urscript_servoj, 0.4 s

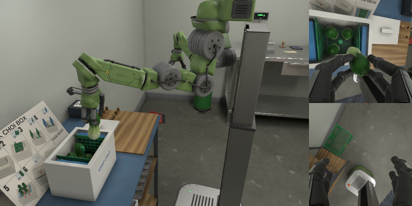R joints 46 -32 89 58 131 133 -135, 361 -485 187, 10 -11 -99, -77 -64 -1, 126, tips 18 -74 147, 18 74 147, -18 74 147, -18 -74 147. L joints 44 7 90 14 85 -152 126, 474 461 285, 19 -29 -94, 12 -94 31, 29, tips 18 22 146, 18 -23 146, -18 -23 146, -18 22 146. Torso joints 813. Base. Camera -26 1199 759, 28 -86 -44, -95 -31 -1
servoj([0.8011, -0.5646, 1.5505, 1.0045, 2.2827, 2.3285, -2.3517]) # right
rq_move(0) # right
set_thumb([0.018, -0.074, 0.147]) # right
set_index([0.018, 0.074, 0.147]) # right
set_middle([-0.018, 0.074, 0.147]) # right
set_ring([-0.018, -0.074, 0.147]) # right
servoj([0.7707, 0.1279, 1.5775, 0.2495, 1.4830, -2.6478, 2.2064]) # left
rq_move(197) # left
set_thumb([0.018, 0.022, 0.146]) # left
set_index([0.018, -0.023, 0.146]) # left
set_middle([-0.018, -0.023, 0.146]) # left
set_ring([-0.018, 0.022, 0.146]) # left
set_torso([0.813])
set_base([0.000, 0.000, 0.0000])

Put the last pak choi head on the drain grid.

servoj([0.8006, -0.5628, 1.5495, 1.0030, 2.2827, 2.3282, -2.3511]) # right
servoj([0.7388, 0.2403, 1.3532, 0.2637, 1.3685, -2.5895, 2.1355]) # left
rq_move(227) # left
set_thumb([0.018, 0.018, 0.145]) # left
set_index([0.018, -0.014, 0.143]) # left
set_middle([-0.018, -0.015, 0.144]) # left
set_ring([-0.018, 0.013, 0.144]) # left
